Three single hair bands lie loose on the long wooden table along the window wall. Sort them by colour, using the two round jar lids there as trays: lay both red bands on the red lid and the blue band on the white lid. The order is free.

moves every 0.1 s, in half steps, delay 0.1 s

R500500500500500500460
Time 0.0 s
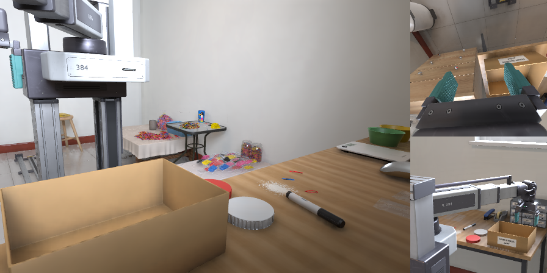C513 R414505352500600500578500563094e410456377

R518500505498508499460
R544500515496522498460
R578500529494540494500
R604500538491552491460
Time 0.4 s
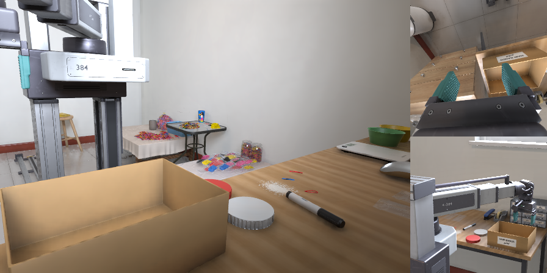C513 R419505354500600498584501555081e413456379

R620498542492560489460
R626498545493560487460
R629498547494560485500
R629498547496560482500
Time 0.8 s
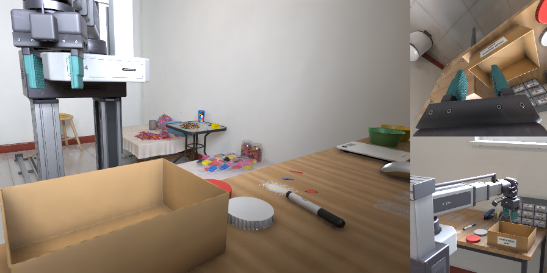C513 R446505364506599491599495513040e434456392

R633496549500560479500
R632496551501560478500
R633496552502558479500
R634496555505558478500
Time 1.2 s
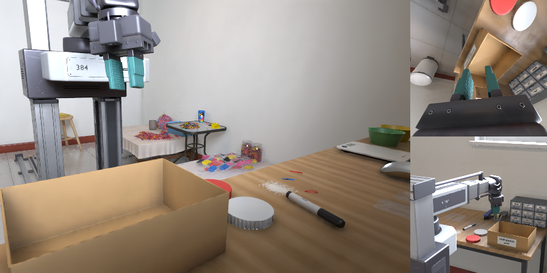C513 R472504374514598486594482471027e452456402

R636494555509558475500
R637494558512560474500
R638494561513560475500
R638494561516558475500
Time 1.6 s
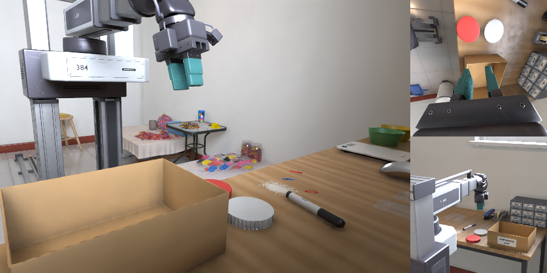C513 R496503384523596485575473439027e466456409

R637492563519558474500
R636492564521558475500
R637492565523560474500
R637490565526560473500
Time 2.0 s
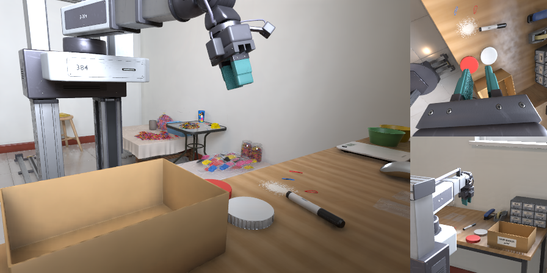C513 R526502398533593486534474410027e490456421

R638490568528560474500
R637490570531558476500
R619490562529552479500
R594492549526542482500
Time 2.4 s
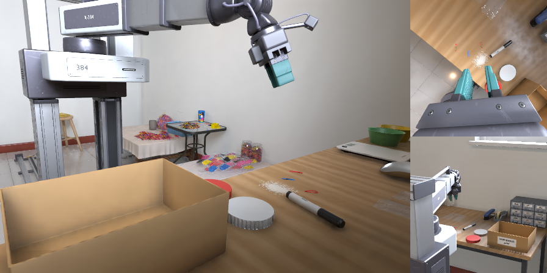C513 R550500410542590488497489401027e505456428

R563494532516528488500
R533498515508514493500
R513498505
hold
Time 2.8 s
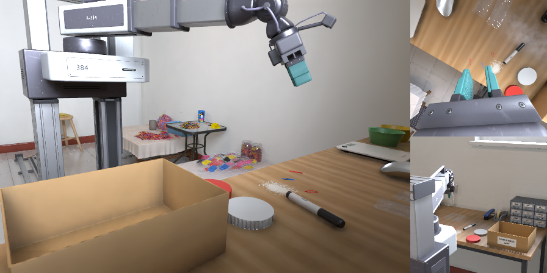C513 R561499416546588490479499402027e516456432

hold
hold
R500502500
R500510500e500510500
R500522500e500522500
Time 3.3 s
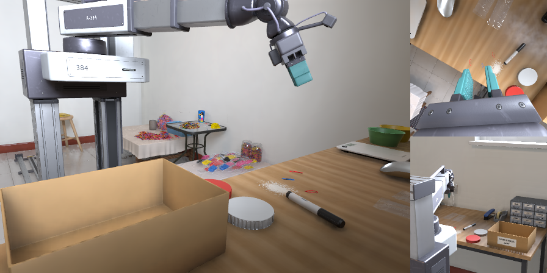C513 R561500416546588490479500402027e516457432

R500534500e500534500
R500546500e501542498
R500554500e504548497
R500564500e506548497
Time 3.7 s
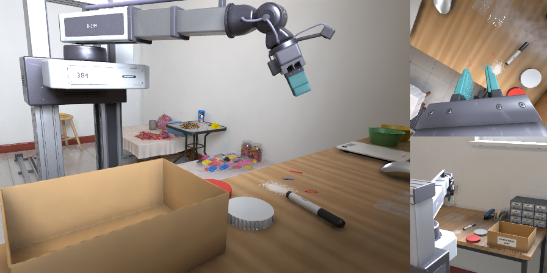C513 R561507416546588490479500402027e516462432

R500560500e505548498
R500560500e503548499
R500556500e500548500
R500560500e503548499
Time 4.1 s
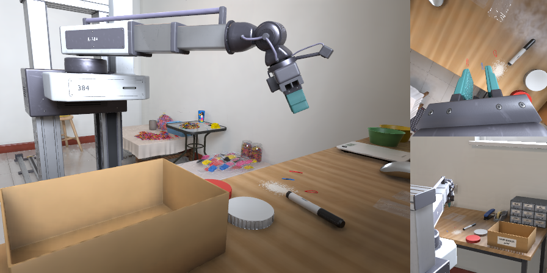C513 R561518416545589490479499402027e517475432

R500560500e501548498
R500558500e501548498
R500558500500500496500e500548500
R500560500e501548498
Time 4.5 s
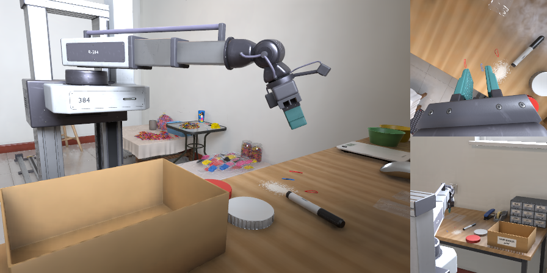C513 R561528416545589490479500402027e517485432

R500558500e500548500
R500558500e502548501
R500556500e500548500
R500558500e502548501
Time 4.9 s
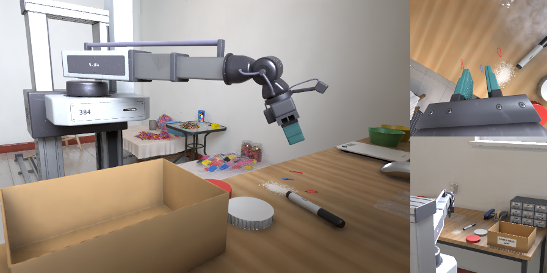C513 R561538416545589491479500402027e517495432

R500558500e502548501
R500558500e502548501
R500552500e499548502
R500544500e495546502
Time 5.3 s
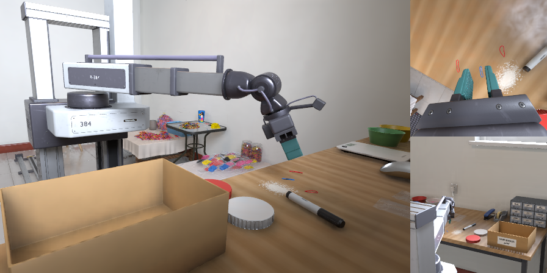C513 R561548416545589490479500402027e517505432

R500530500e497532501
R500514500
hold
hold
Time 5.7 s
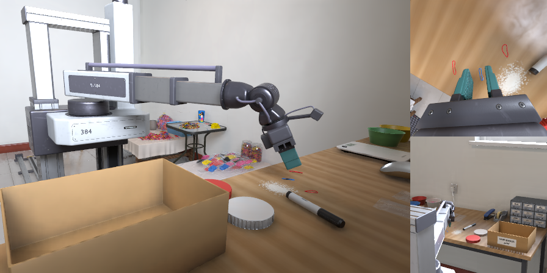C513 R561552416546588490479500402027e516509432

hold
R505500498
R509500496
R509502496
R505500498
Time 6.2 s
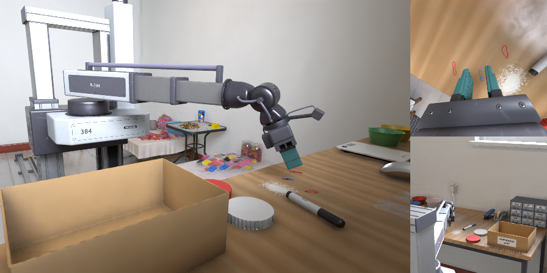C513 R562552416546588490479500402027e517509432

hold
hold
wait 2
R500502500
hold
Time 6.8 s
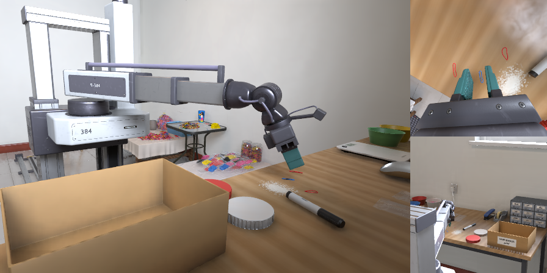C513 R562552416546588490479500402027e518509432

R500504500
R500506500
R500508500
R500508500
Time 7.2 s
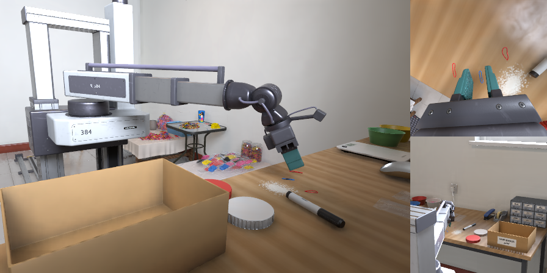C513 R562553416546588490479500402027e518510432

R500508500
R500510500
R500510500
R500510500
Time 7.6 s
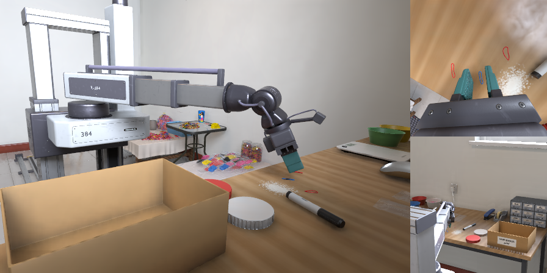C513 R562555416546588490479500402027e518512432

R500510500
R500510500
R500510500
R500510500
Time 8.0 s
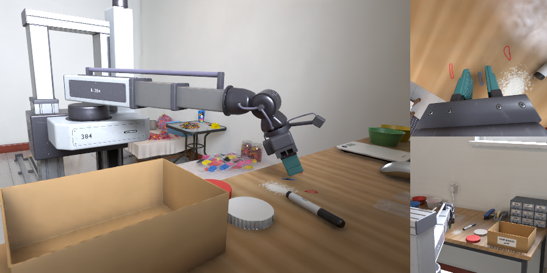C513 R562557416546588490479500402027e518514432

R500508500
R500506500
R500504500
R500504500
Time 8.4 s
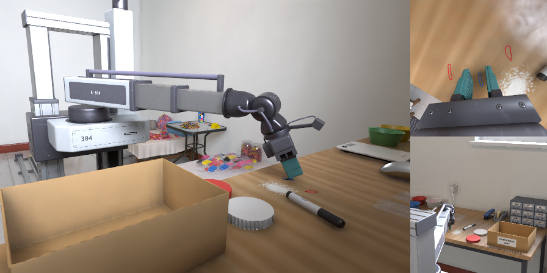C513 R562558416546588490479500402027e518515432

hold
hold
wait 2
R500502500
R500504500
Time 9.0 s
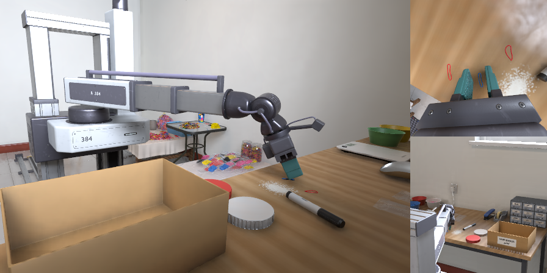C513 R562559416546588490479500402027e518516432

R500506500
R500506500
hold
hold
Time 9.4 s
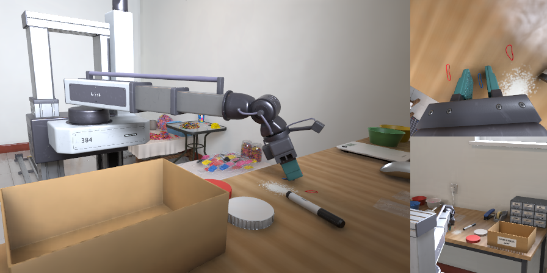C513 R562560416546588490479500402027e518517432

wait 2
R500502500
R500504500
R500506500
R500506500
hold
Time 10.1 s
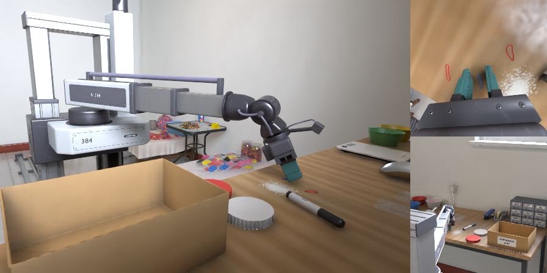C513 R562561416546588490479500402027e518518432

R500500500
hold
hold
hold
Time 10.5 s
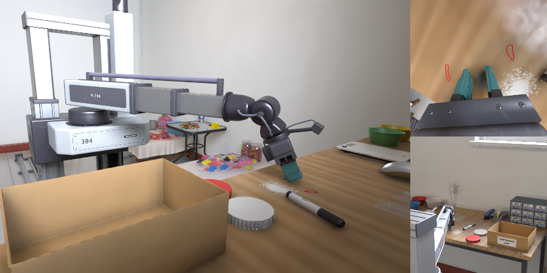C513 R562561416546588490479500402027e518518432

hold
R500500500500500500480
hold
hold
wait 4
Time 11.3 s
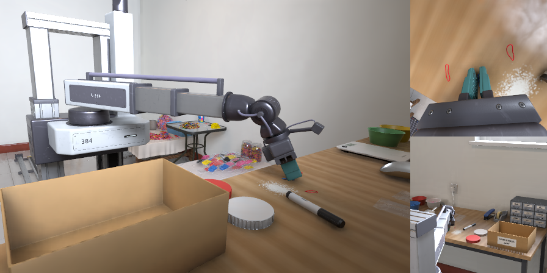C513 R562561416546588490479500402005e518518432

R500500500500500500497
hold
R500500500500500500507
hold
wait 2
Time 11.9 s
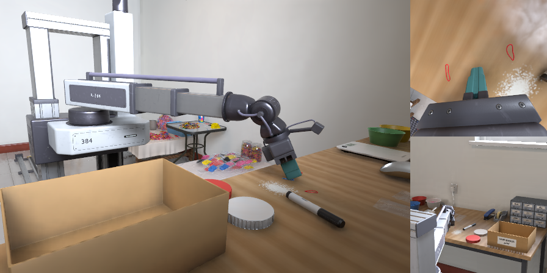C513 R562560416546588490479500402000e518518432

hold
hold
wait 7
R500496500
R500486500e500486500
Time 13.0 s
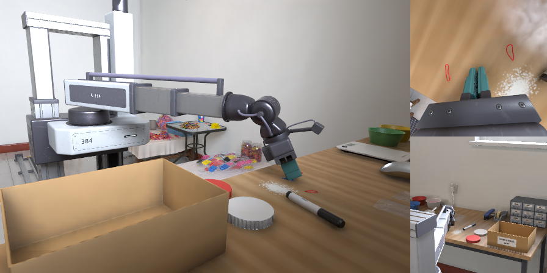C513 R562560416546588490479500402004e518517432

R500472500e500472500
R500466500e500466500
R500472500e500472500
hold
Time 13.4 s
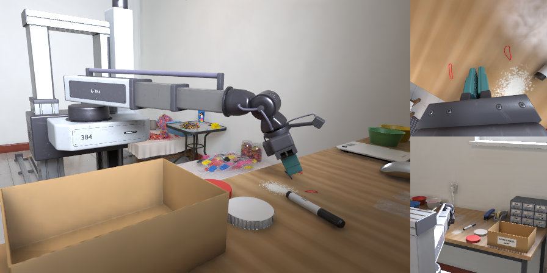C513 R562556416546588490479500402004e518513432

hold
hold
hold
hold
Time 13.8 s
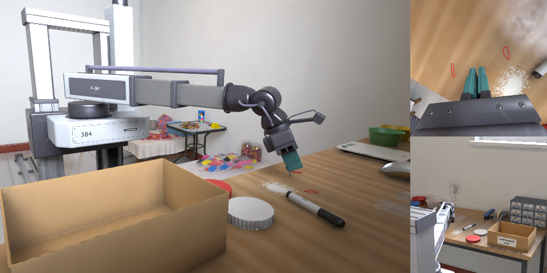C513 R562554416546588490479500402004e518512432

hold
hold
hold
hold
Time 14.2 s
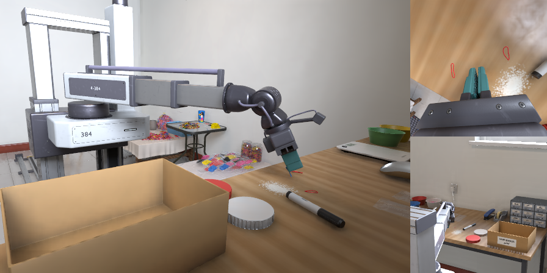C513 R562554416546588490479500402004e518512432

hold
R485490478498500487500
R467480455496500478500
R449480431495502479500
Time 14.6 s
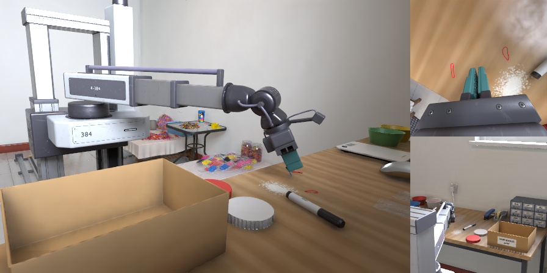C513 R561553413551586490480500402004e512512429

R441488416496502486500
R437494407
R435498406
R435500406500502500500
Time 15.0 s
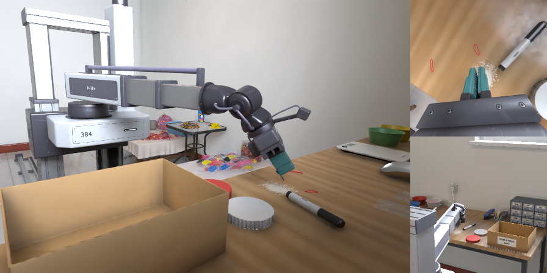C513 R549551396558581488479500402004e499512415

R435502406
R435502406501502503500
R438504409500502504500
R448506424501502507500
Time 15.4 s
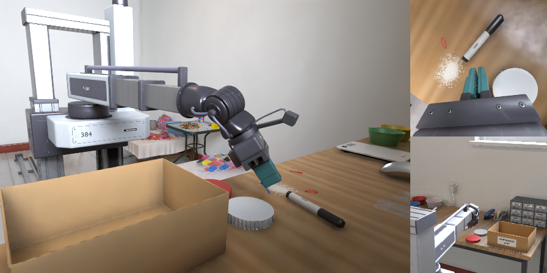C513 R536551377557581487478500402004e489511399

R462510443501502507500
R480508466502502505500
R490504485
R496500495
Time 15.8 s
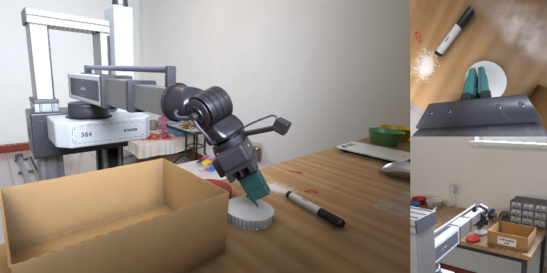C513 R529553367554583488477500403004e486512392

R498500499499500502500
hold
hold
hold
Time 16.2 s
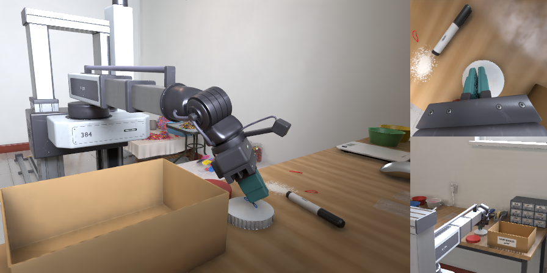C513 R529553367553584487477500403004e486512392

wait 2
R501508498501500510500
R503514499504500518500
R503514499505500516500
R502508501503500511523
